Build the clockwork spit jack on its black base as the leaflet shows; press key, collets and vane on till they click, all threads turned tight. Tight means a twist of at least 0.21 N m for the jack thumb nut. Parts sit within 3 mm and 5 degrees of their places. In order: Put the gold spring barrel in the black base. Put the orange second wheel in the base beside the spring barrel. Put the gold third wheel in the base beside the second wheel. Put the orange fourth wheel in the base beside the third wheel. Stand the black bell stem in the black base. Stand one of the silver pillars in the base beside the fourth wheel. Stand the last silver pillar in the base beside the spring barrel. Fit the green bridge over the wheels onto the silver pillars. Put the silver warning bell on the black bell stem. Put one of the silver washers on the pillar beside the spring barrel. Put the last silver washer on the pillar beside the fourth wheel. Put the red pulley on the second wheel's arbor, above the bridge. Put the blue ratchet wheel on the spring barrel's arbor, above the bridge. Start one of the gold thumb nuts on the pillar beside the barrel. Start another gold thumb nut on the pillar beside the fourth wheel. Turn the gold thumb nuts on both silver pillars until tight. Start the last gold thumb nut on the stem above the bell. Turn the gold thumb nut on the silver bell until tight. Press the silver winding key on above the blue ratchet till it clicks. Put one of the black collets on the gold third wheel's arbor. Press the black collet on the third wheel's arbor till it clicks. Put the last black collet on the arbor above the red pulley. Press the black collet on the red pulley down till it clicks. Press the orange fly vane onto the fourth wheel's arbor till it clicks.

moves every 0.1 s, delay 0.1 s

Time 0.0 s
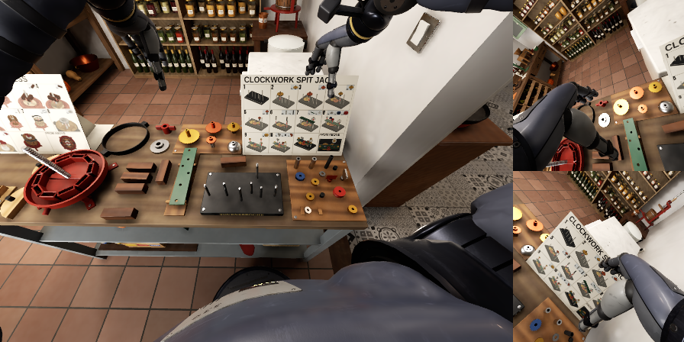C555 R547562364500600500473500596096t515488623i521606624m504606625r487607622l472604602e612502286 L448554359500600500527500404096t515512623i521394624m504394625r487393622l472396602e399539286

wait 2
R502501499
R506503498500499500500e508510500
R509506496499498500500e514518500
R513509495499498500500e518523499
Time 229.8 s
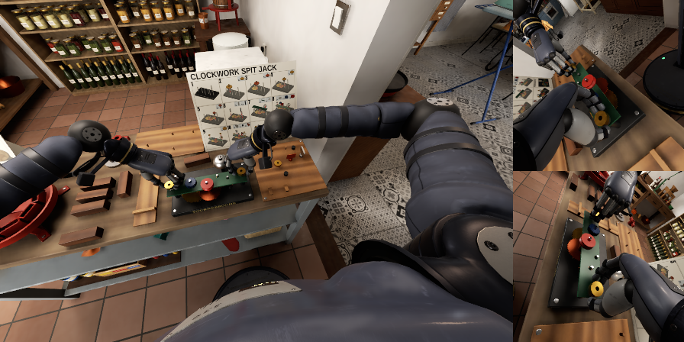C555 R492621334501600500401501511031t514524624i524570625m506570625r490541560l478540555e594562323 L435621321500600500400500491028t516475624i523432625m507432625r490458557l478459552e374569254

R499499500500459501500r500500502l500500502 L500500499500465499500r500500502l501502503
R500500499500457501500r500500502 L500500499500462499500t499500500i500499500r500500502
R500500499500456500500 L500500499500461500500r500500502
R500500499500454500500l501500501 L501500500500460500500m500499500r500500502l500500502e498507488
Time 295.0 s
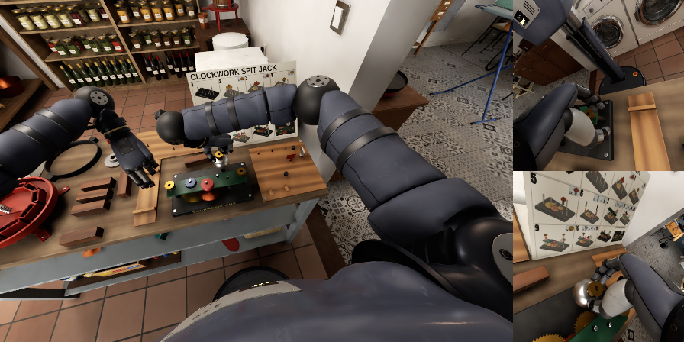C555 R473617348500600500565500576034t515522624i524571626m506571625r490541566l479539560e535555330 L420614323501600500440501580034t515478624i523429626m506429625r490460566l478460559e384563272

R503473501500499500500t500505500i500495500m501496500e502462500
R512474503500493500500m501495500e517469503
R521485505500486500500t500505500i500494500m500495500e532483506
R526496506500479501500t500505500i500494500m500495500e541489506
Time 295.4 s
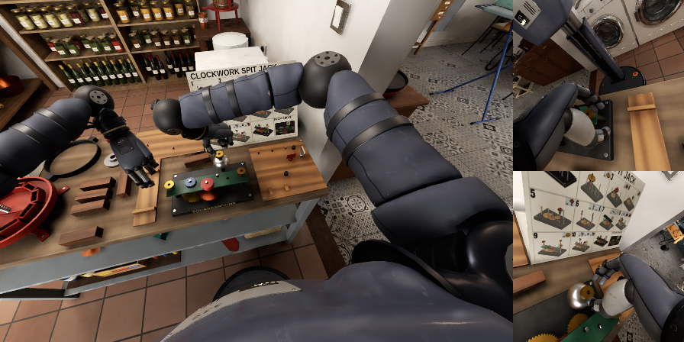C555 R475609349501600500562499579028t515525624i524568626m506568625r490540566l479539560e538544331 L420613323501600500440501580034t515478624i523429626m506429625r490460566l478460559e384563272

R527503507501473501500t500504500i500496500m500496500e546491504
R529506507501470501500t501504499i500497499m500498499
R532507508501470501500t501514496i499493498m500493498r500500498l500501498
R534509508501470500500t500504499i500498499m500498499r500499500l500500499
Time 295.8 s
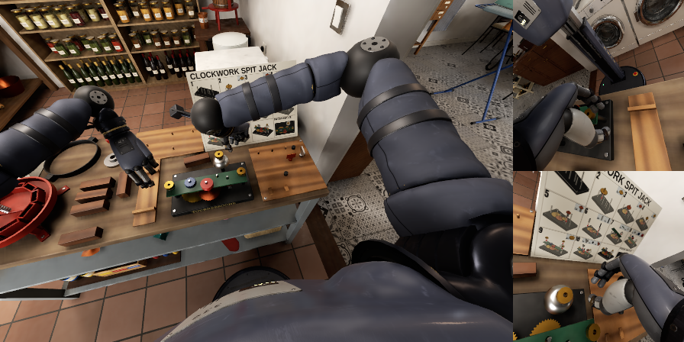C555 R486609352499600501528499596017t515530624i524562625m506563625r490540566l479539560e558540332 L420613323501600500440501580034t515478624i523429626m506429625r490460566l478460559e384563272

R535509509501470500500t501509498i499495499m500495499r500500498l500500498e561501489
R535509509501470501500t499493502i500504501m500503501r500500501l500500501e562501483
R534508508501470501500e561502478
R534508508501470501500t499493502e555505475
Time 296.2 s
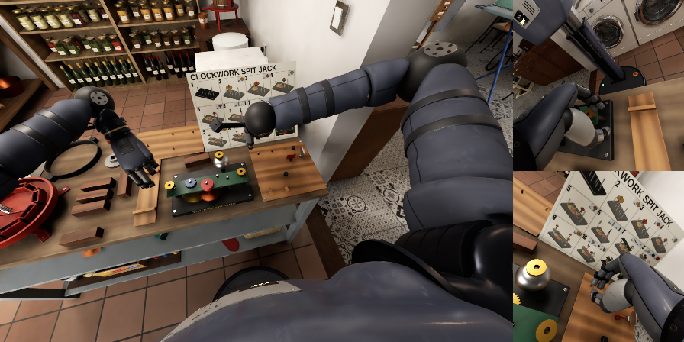C555 R501613356498600502484498599005t516538622i523558624m506559624r490540565l479539558e584541327 L420614323501600500440501580034t515478624i523429626m506429625r490460566l478460559e384563272

R534508509501470501500e550503473
R535510509501470501500
R533509508500470501500
R527506507501474501500e519490483
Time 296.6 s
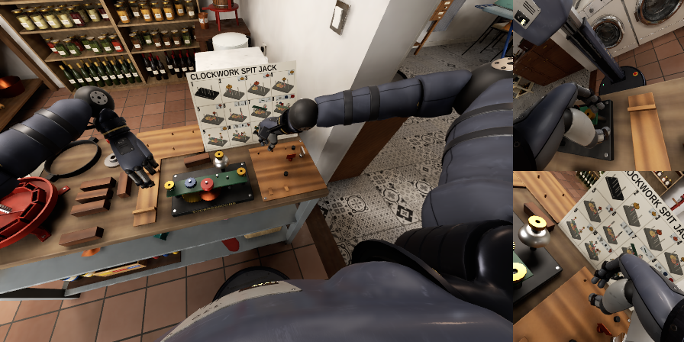C555 R516617359496600502443496582016t515531624i523562625m506562625r490540566l479539559e605542316 L420613323501600500440501580034t515478624i523429626m506429625r490460566l478460559e384563272

R522505507501479500500
R520504506501482500500
R520504506501482500500e512512491
R521506506501481500500e513524491
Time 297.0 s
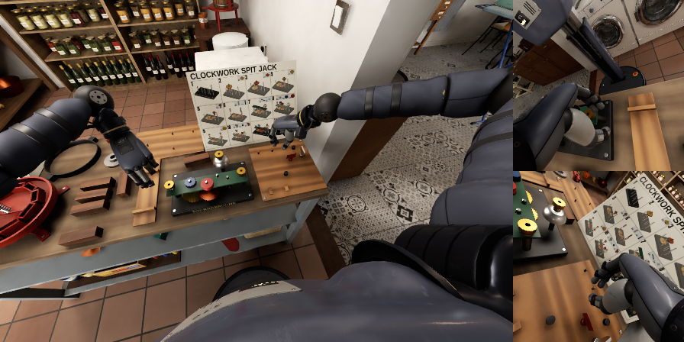C555 R527619362495600501419495558016t515531624i523562625m506562625r490540566l479539559e612539310 L420613323501600500440501580034t515478624i523429626m506429625r490460566l478460559e384563272

R522506505501480501500e511527492
R525506506501477501500e509527493 Le500499500
R529507508501473500500e504525497 Le500498500
R532509508501469500500e496519504
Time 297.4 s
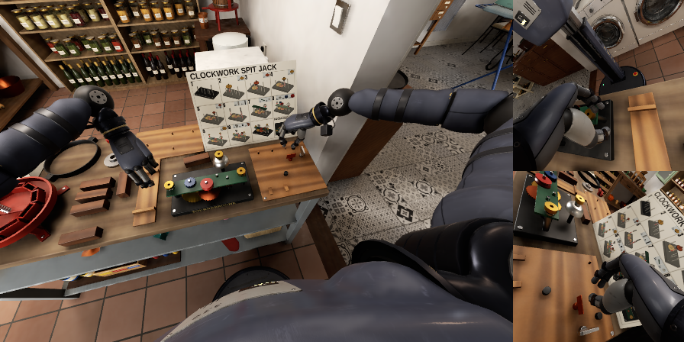C555 R537621364494600501405494532016t515531624i523562625m506562625r490540566l479539559e616550306 L420613323500600500440501580034t515478624i523429626m506429625r490460566l478460559e384563272

R530508508501467501500e490514509
R524508507501473501500e488510511
R516512504501486501500e493506506
R509511501
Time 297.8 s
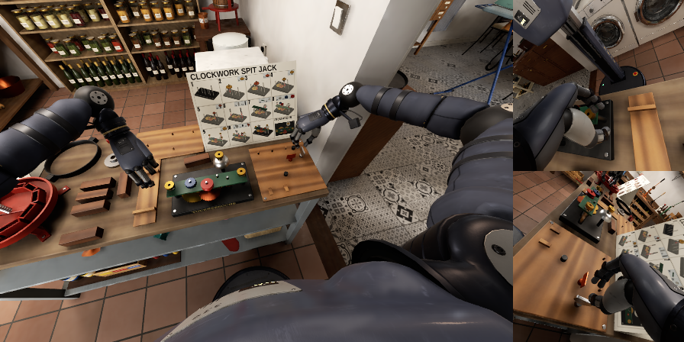C555 R549626367493600499401493489016t515531624i523562625m506562625r490540566l479539559e614557309 L420613323501600500440500580034t515478624i523429626m506429625r490460566l478460559e384563272

R504505500 L500499499
R501501500500500499500
hold
hold
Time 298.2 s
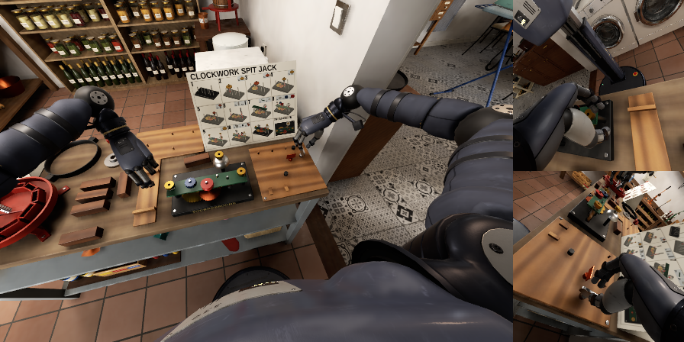C555 R552628368493600499401492486016t515531624i523562625m506562625r490540566l479539559e613558309 L420613323500600500440501580034t515478624i523429626m506429625r490460566l478460559e384563272

R499505501
R498511501
R499514501
R500514501t500505500i500497500m500497500
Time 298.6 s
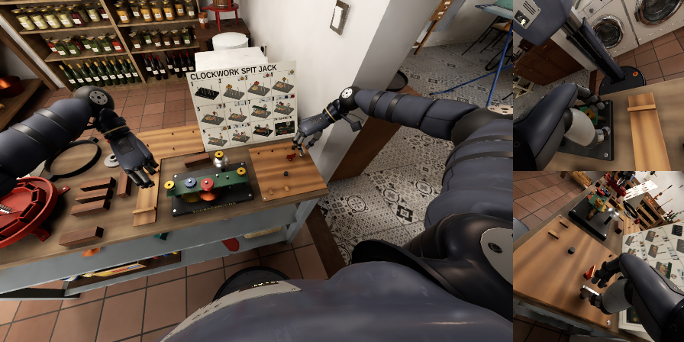C555 R551631368493600499401493486016t515531624i523562625m506562625r490540566l479539559e612559310 L420613323501600500440501580034t515478624i523429626m506429625r490460566l478460559e384563272

R500510500t500506500i500496500m500496500
R500507499i500496500
Rt500505500i500496500m500496500
R500501500t500505500i500496500m500496500
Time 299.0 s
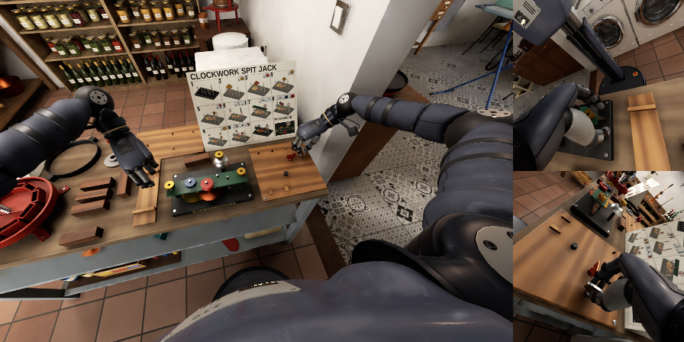C555 R551635368493600499401493486008t515536625i523559625m506559625r490540566l479539559e611561310 L420613323501600500440501580034t515478624i523429626m506429625r490460566l478460559e384563272

Rt500505500i500495500m500496500
Rt500500499i500495500m500501500
Rt502513495i499495498m499495498r500500499l500500499
Rt503525488i498490495m499489494r500500497l500500497
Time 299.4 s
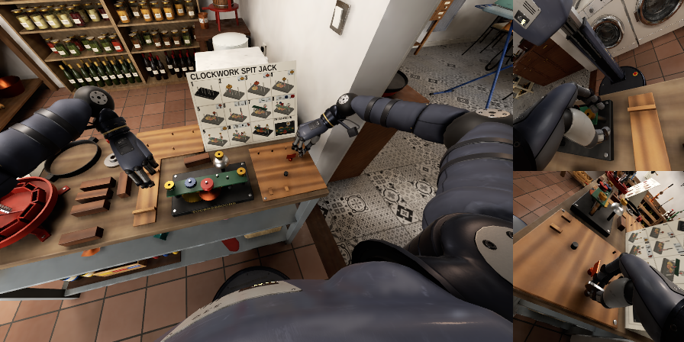C555 R551635368493600499401493486003t515538625i524555626m507556625r490540566l479539559e611561311 L420613323501600500440501580034t515478624i523429626m506429625r490460566l478460559e384563272

R500499500t505535483i497487493m499484492l501500497
R500487500t505532484i497486493m499485492r500500497
R498473499r500500497l501501498
R490464495i497485493l501500498e507483495
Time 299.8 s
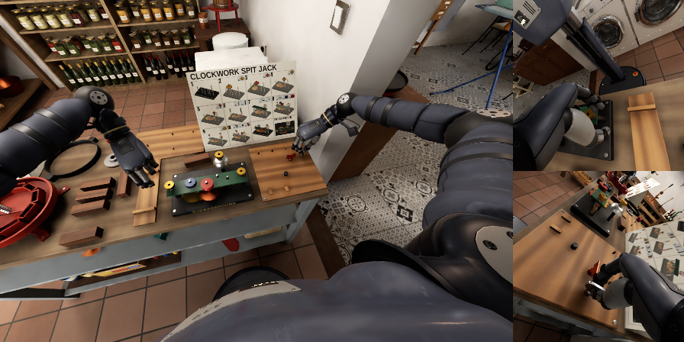C555 R551634368493600499401493486000t515541624i524555625m508556625r490540563l479539557e611560310 L420613322501600500440501580034t515478624i523429626m506429625r490460566l478460559e384563271

R481463491500502499500m498484491r500500497l500500498
R472473487500511499500r500500497l500500498
R466485484500520500500
R460490481500522500500r500501497l500501498
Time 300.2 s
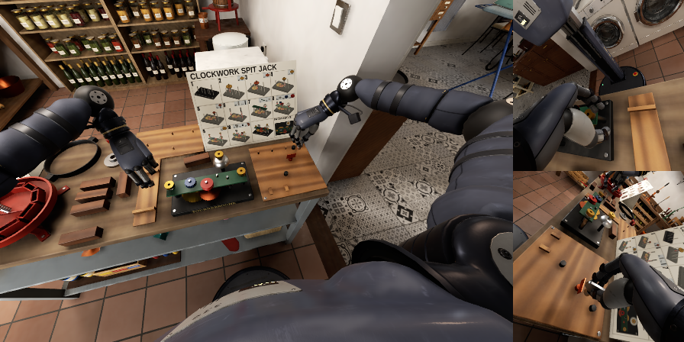C555 R544619365494600500400494493000t516540624i526554625m509556625r490540560l479540554e614554308 L420613323501600500440501580034t515478624i523429626m506429625r490460566l478460559e384563272

R456489480500521500500e499486502 Le500500500
R455490479500520501500e494484506
R456490480500519501500r499501499l500501499e489484510
R458491480499518501500
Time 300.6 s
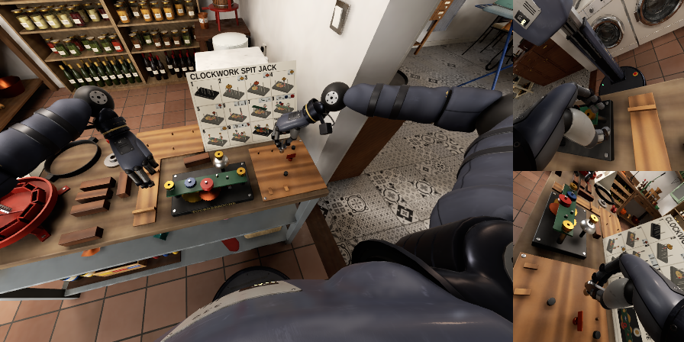C555 R526616357494600502403494524000t516540624i526554625m509556625r491541557l479541552e614549308 L420613323500600500440501580034t515478624i523429626m506429625r490460566l478460559e384563272

R460491481499517500500e481495516
R460491481500518500500r500502499e478508518
R457490481500520500500e471512522
R453488480500521501500e461508526
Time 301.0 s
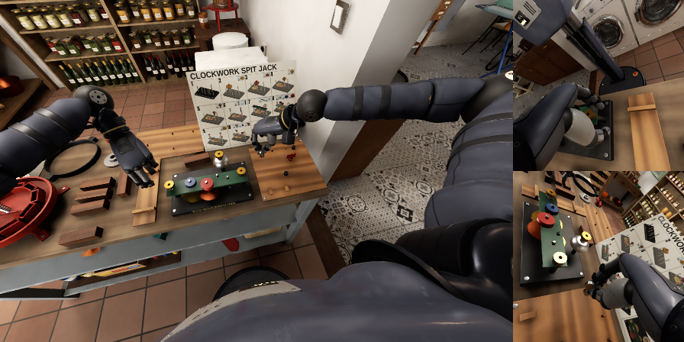C555 R508612349495600503412494547000t516540624i526554625m510556625r490542556l478541551e607546315 L420613323500600500440501580034t515478624i523429626m506429625r490460566l478460559e384563272

R451488479501521501500e451503528
R451489479501522501500e441500527
R452489478500522501500e436498524
R453489478500521500500e430497519
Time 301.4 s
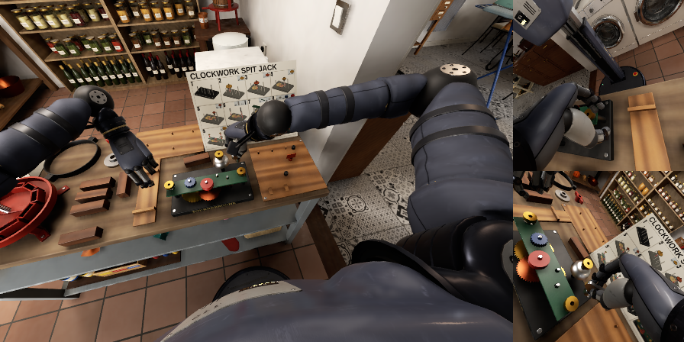C555 R487606340496600506431493572000t516540624i526554625m510556625r490543556l478542551e586548327 L420612323500600500440501580034t515478624i523429626m506429625r490460566l478460559e384562272

R453489479500521500500e425495512
R453490479500521500500
R455490479500521500500t505531484
R459494481500519500500
